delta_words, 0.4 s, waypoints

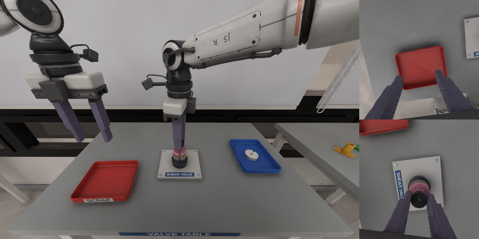R 0 274 310, 1 100 0, 27 0 96, 30. L -236 210 261, 0 100 0, 100 0 -1, 65. Base. Camera 384, 0 51 86, 100 0 0

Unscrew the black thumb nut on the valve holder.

R up 2 away 1 ccw 40 close 30 L right 0 tipaway 0 B500500500
